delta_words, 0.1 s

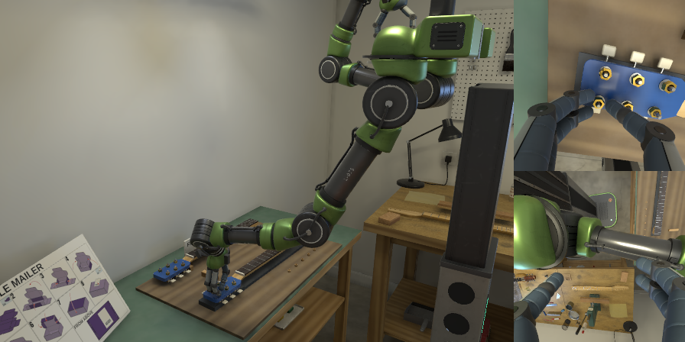R 469 -75 1443, 12 98 -13, -83 17 54, 90, tips 0 -54 146, 12 53 147, -12 53 147. L -123 740 1189, 0 100 -1, 49 1 87, 13, tips 0 16 145, 12 -14 147, -12 -14 146. Base. Camera 1672, 0 27 96, 100 -1 0

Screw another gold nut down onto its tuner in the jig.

R right 0 open 1t500500500i500500500m500500500 L right 1 tipaway 1 ccw 37 open 1t500500500i500500500m500500500 B500500500
